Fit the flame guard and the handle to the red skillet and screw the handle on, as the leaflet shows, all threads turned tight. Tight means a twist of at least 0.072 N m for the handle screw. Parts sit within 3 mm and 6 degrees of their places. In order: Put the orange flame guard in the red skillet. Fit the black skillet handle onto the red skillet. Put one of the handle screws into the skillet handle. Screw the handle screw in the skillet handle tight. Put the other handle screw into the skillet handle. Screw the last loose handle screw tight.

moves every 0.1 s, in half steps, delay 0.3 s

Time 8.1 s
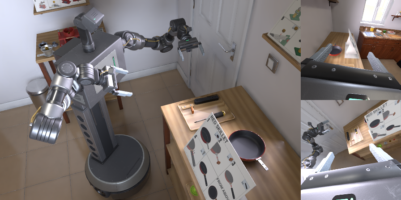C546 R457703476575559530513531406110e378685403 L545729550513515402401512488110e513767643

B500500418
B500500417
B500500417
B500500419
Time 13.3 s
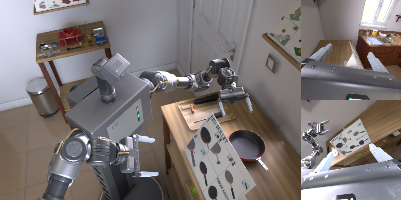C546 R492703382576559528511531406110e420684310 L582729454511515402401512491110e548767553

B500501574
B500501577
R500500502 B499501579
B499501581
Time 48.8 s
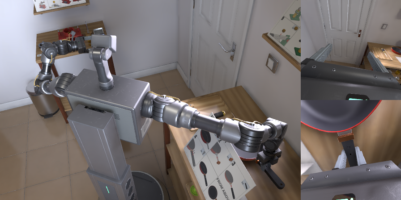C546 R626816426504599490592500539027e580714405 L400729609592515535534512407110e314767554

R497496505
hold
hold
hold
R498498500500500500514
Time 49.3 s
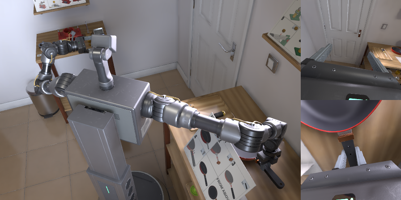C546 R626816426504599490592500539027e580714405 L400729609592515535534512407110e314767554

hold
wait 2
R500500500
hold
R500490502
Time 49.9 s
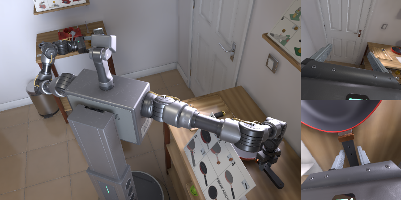C546 R626815427504599489592500539041e580714405 L400729609592515535534512407110e314767554

R499470504
R493452516501500498500e487492480
R485446532503500493500e484490477
R476452557504498489497e488494482
R469466577505498486500e498490499
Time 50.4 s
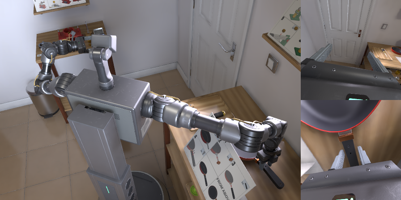C546 R626812427504599490592500540041e579713403 L400729609592515535534512407110e314767554

R463478595507498486500e504490507
R458486602507498486500e510498514
R456490603509496486495e516512523
R455492603509496488500
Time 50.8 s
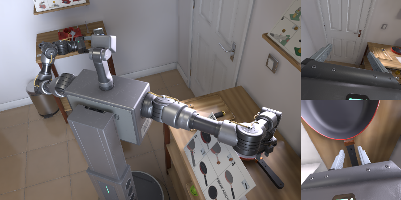C546 R620803440513599493591491540038e577711401 L400729609592515535534512407110e314767554

R452492602512498489500
R452496600510498491500
R448496603511498493496
R446498603511498495500
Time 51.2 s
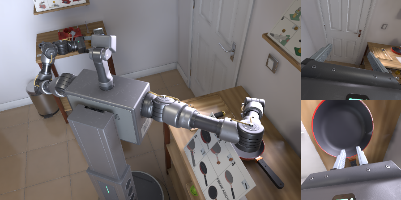C546 R611801461523597499589480541033e581714408 L400729609592515535534512407110e314767554

R443498600512498497500
R441500596510498500500
R445500587509498502496e526524582
R452502573505498503500e520508575 Le500498498
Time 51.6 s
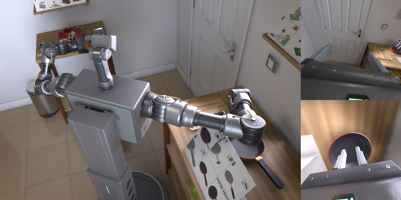C546 R600800481527596507587472540029e587720421 L400729609592515535534512407110e314767554

R459500561503498505500e516498568
R457500560503498505500e513494571
R445502571502500508500e512496587
R435504583502500510500e510486604
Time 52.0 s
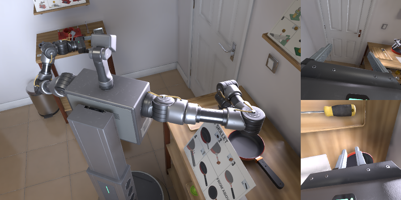C546 R589800498526596513587471540025e591722436 L400729609592515535534512407110e314767554

R429508589499498513500e502474615 Le500500500
R427506589497498515500e495462618 Le500500500
R424508586495498515500e485456621
R425508582493500514500e476458623
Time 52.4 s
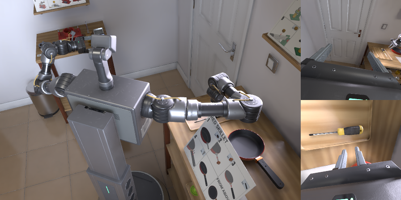C546 R577801513520597514588476540025e593720457 L400729609592515535534512407110e314767554

R422510580491500514500e469476620
R422512578489498515500e465492611
R427520573489498513500e460506602
R436524567490500511500
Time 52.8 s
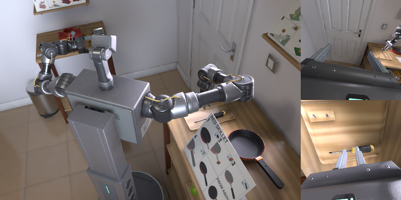C546 R561803530510599510590486541025e588712482 L400729609592515535534512407110e314766554

R448532551492500508500
R463536535495500505500
R481538517497500503500
R493532506
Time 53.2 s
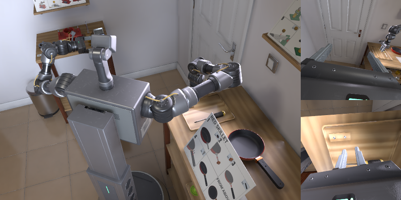C546 R547807545502600502591497542025e579714501 L400729609592515535534512407110e314767554

R500520500
R500506500
hold
hold
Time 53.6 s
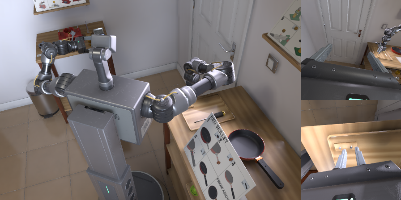C546 R543814548500600499591500542025e576719505 L400729609592515535534512407110e314767554

hold
hold
hold
R502506500500498500495
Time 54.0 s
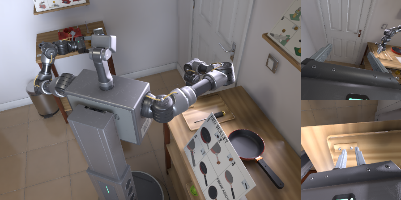C546 R543814548500600500591500543025e576719505 L400729609592515535534512407110e314767554

R502512500500498502492
R502518500
R501520498
R501520498
R500516500
hold
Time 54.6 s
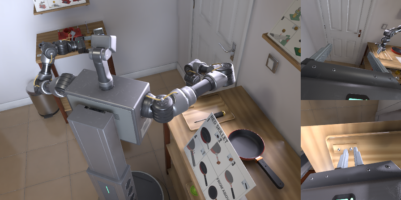C546 R543817548499600500590501543017e577721505 L400729609592515535534512407110e314767554

R500504500
hold
R500500498502500500482
hold
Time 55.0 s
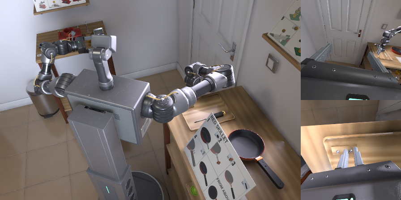C546 R543820548499600500590501543017e576723505 L400729609592515535534512407110e314767554

hold
hold
hold
hold
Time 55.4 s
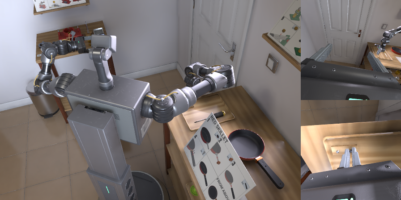C546 R543820548500600501590500543008e577723505 L400729609592515535534512407110e314767554

R502490500
R502476500
R503458497
R508446492
R522442478503500497500
R536446463507500494500e530460444
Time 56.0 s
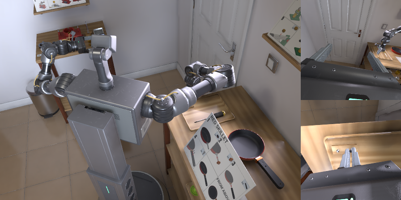C546 R544817548500600501590500543007e577720504 L400729609592515535534512407110e314767554

R557458443510502491500e538468419
R572470430512502489500e544480397
R580482420513500485500e539492388
R580486420511500485500
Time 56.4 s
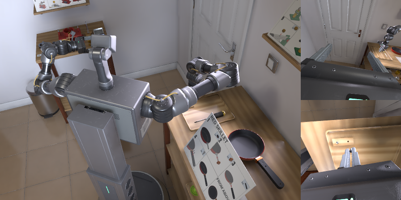C546 R549805543502600505590496543007e583712493 L400729609592515535533512406110e314766554

R579488416508502484500
R579488416507502484500
R577492410503502485500
R575492410501502485500
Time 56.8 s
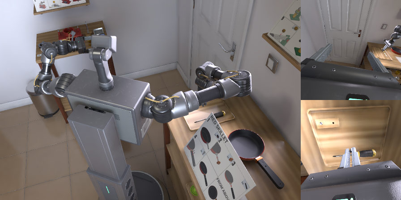C546 R565801527511598513589484542007e591712469 L400729609592515535533512406110e314767554

R573494409497502486500
R573494407495502489500
R568496406494504493500
R565496402493504496500
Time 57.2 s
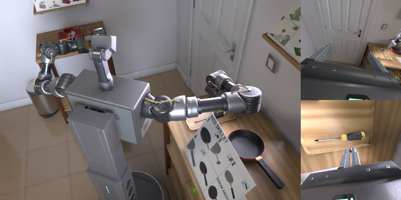C546 R581799509522596516588474540007e592716445 L400729609592515535533512407110e314767554

R561498403491502498500
R558498404490502500500
R555498401491502504500e469510419
R552500399489502507500e468496425
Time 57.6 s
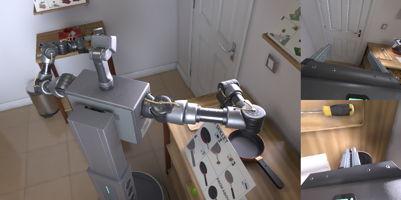C546 R596799489526596511587472540007e588721422 L400729609592515535533512406110e314767554

R551502395490502511500e468488434
R549504396493502512500e470484443
R547504396495502515500e471474454 Le500500500
R545504397496500517500e476462467
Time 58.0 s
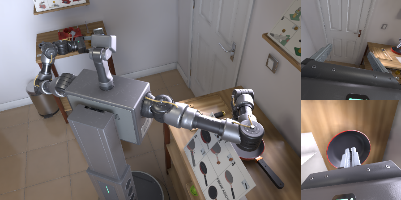C546 R607799469523597504589478541007e581722407 L400729609592515535534512407110e314767554

R542508400496500517500e485458481
R539512404498500517500e492460492
R533518420499502515500e499464502
R525524439501502512500e504478509
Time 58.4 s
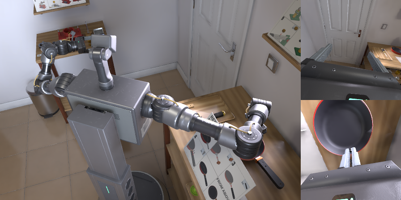C546 R617800448511599500591490541007e577715400 L400729609592515535534512407110e314767554

R514526464
R507524484501500504500
R501516496
hold
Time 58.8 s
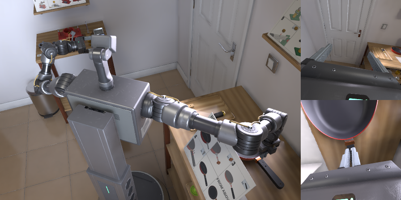C546 R623804433501600500592499540007e577711401 L400729609592515535534512407110e314767554

hold
hold
hold
hold
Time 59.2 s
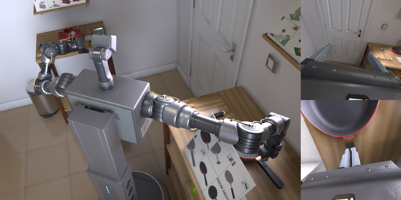C546 R624806432500600500592500540007e578711402 L400729609592515535534512407110e314767554

hold
R498504500
R496508501
R499510502
R500508500
R500510500
R500510500
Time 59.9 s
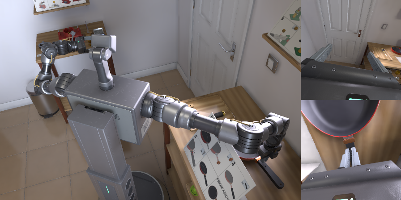C546 R623807432500600500592500540007e578711402 L400729609592515535534512407110e314767554

hold
hold
hold
hold
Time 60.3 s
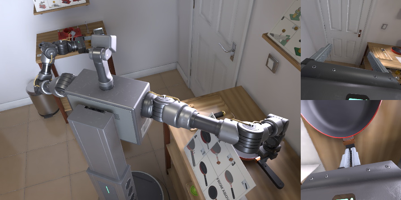C546 R624809432500600500592500540007e578712402 L400729609592515535534512407110e314767554

hold
R500502500
R500506500
R498508500
R498506499500508500500
R500502500500546498500
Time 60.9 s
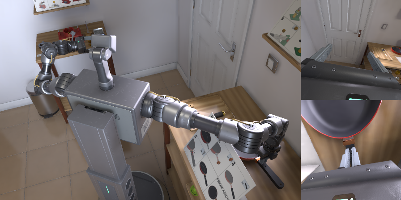C546 R624810432500600500592500540007e578712402 L400729609592515535534512407110e314767554

R500500500498588499500
R500498500500612500500
R500498500500618500500e499514496
R500498500500618500500
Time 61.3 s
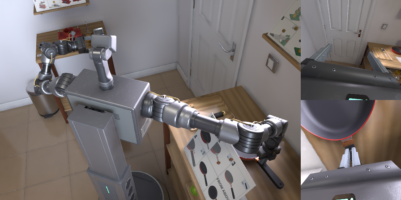C546 R623811432500600500599500510008e578713402 L400729609592515535534512407110e314767554

R500498500500618500500
R498498500500618500500e496512493
R500498500500616500500
R500498500500616500500
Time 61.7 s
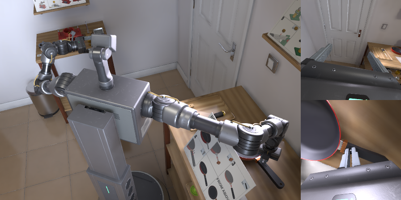C546 R624811432500600500574500433008e578715402 L400729609592515535534512407110e314766554

R500498500500616500500
R500498500500618500500e499512496
R500498500500620500500
R500498500500620500500
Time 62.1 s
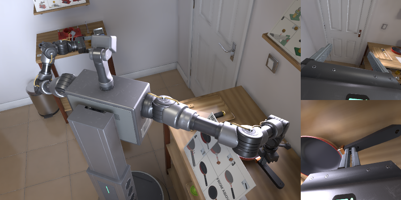C546 R624811432500600500501500400008e578717401 L400729609592515535534512407110e314767554

R498498500500618500500
R498498499500616500500
R498498499498618500500e500496502
R500498500498618500500
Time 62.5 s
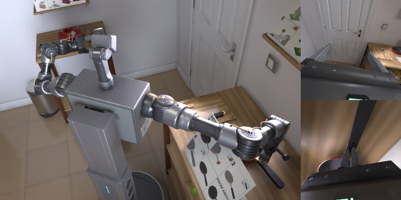C546 R624811432500600500426500433008e577719400 L400729609592515535534512407110e314767554

R500498500500618500500
R500498500500618500500
R498498500500618500500e499494502
R498498500500618500500
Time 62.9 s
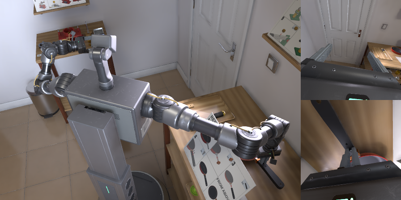C546 R624811432500600500400500510008e577719401 L400729609592515535534512407110e314767554

R498498500500618500500
R500498500500618500500
R500498500500618500500
R500498500500620500500
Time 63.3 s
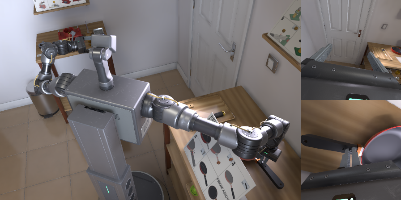C546 R623811432500600500440500580008e577718401 L400729609592515535534512407110e314767554

R500498500500612500510
R500498502500570498505
R500498500500528498500
hold
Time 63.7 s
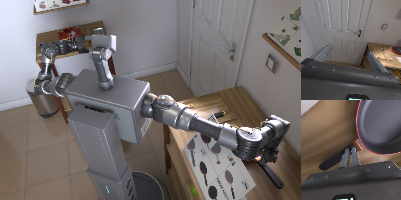C546 R624811432499600500519500598010e577720400 L400729609592515535534512407110e314767554

hold
hold
hold
R498496500
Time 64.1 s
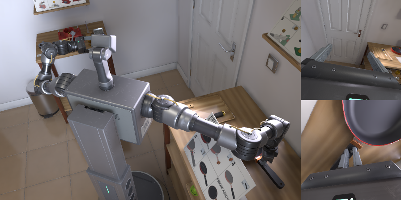C546 R624811432500600500531500595013e577720400 L400729609592515535534512407110e314767554

R498492500500492500500
R500492500500454500503e500482502
R500496500500412500500
R500500500500388502500
R500500500500382502500
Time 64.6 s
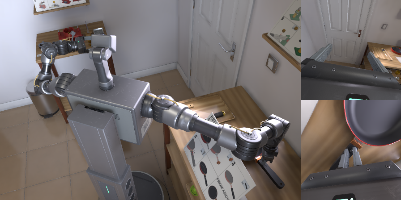C546 R624810432500600500519500598013e577718400 L400729609592515535534512407110e314767554

R500498500500382500500
R498498500500382500500
R500500500500382500500e500492500
R500500500500382500500
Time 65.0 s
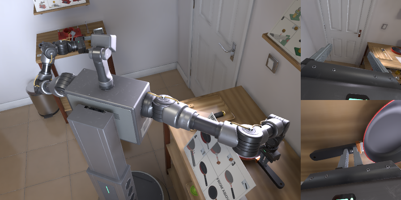C546 R623810432500600500442500581016e578715401 L400729609592515535534512407110e314767554

R500500500500382500500
R500498500500384500500
R500500500500384500500
R500500500500382500500e500496500
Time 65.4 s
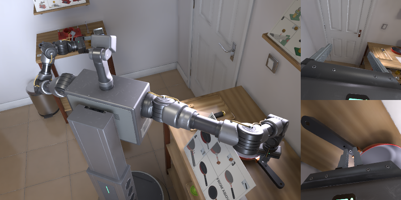C546 R623810432500600500401500511016e578713402 L400729609592515535534512407110e314767554

R500500500500382500500
R500498500500384500500
R500498500500382500500
R500500500500382500500
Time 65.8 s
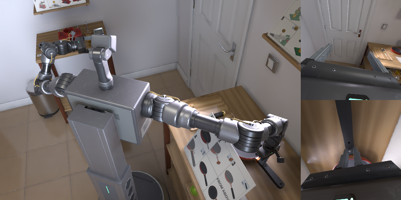C546 R623810432500600500425500434016e578711403 L400729609592515535534512407110e314767554

R500500500500382500500
R500500500502384500500
R500498500500382500500e501490504
R500498500500382500500
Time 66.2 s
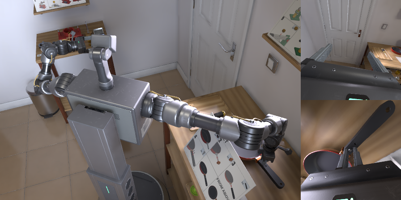C546 R623810432500600499499499400016e579708404 L400729609592515535534512407110e314767554

R500500500500382500500
R500500500500382500500e501490504
R500500500500382500500
R500500502500382500500
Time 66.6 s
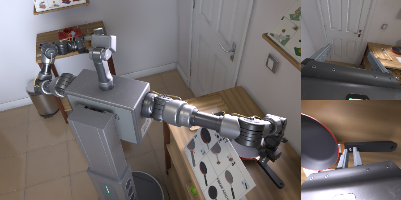C546 R624809432500600500573500432016e579706405 L400729609592515535534512407110e314767554

R500500498500382500500
R498498500500390502500
R500498500500430502500
R500500500500472500500
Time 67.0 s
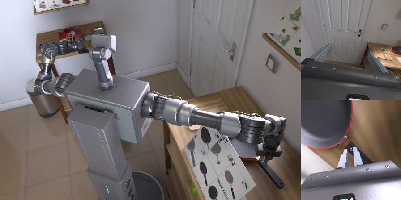C546 R624810432500600500600500508016e580703407 L400729609592515535534512407110e314767554

hold
hold
hold
R502498501
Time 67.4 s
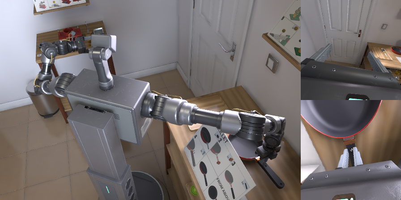C546 R623809432500600500592500539016e580702408 L400729609592515535534512407110e314767554

R503498503
R503500503
hold
hold
hold
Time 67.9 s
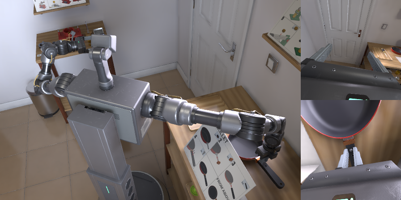C546 R624809432500600500592500539016e580702408 L400729609592515535534512407110e314767554

R498504500
R500508500500500500484
R500506500
hold
hold
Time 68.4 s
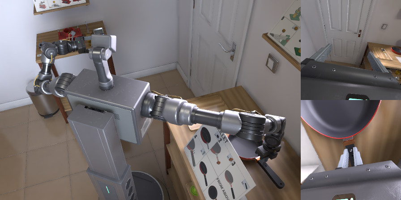C546 R624810433500600500592500539016e580703408 L400729609592515535534512407110e314767554

R500500500500508500500e499510494
R500500500500546500500
R500500500500588500500
R500500500500614500500
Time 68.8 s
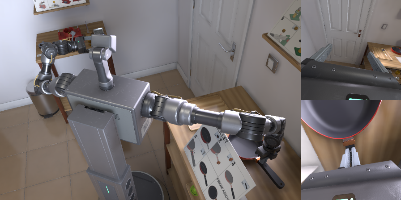C546 R624810432500600500593500537007e580704408 L400729609592515535534512407110e314767554

R500500500500618500500
R498500500500618500500
R498500499500618500500
R498500499500618500500e495512489
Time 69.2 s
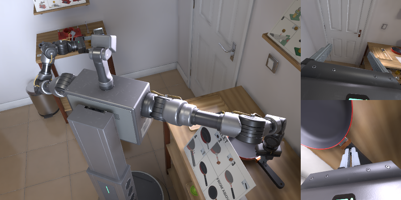C546 R624810433500600500595500468007e580706407 L400729609592515535534512407110e314767554

R500500500500618500500
R500500500500618500500
R500500500500616500500
R500500500500616500500
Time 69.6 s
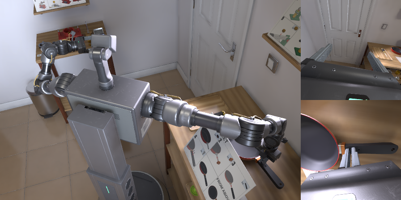C546 R624810432500600500539500408007e579708405 L400729609592515535534512407110e314767554

R500500500500618500500e496514491
R500500500500618500500
R500500500500618500500
R500500500500618500500
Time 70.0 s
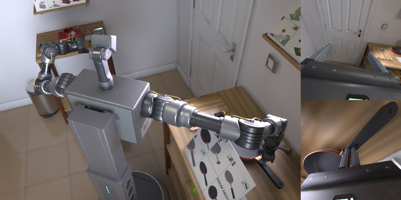C546 R624810432500600500459500409007e579710404 L400729609592515535534512407110e314767554

R500500500500618500500
R498500500500618500500
R500500500500618500500e499516494
R500500500500618500500
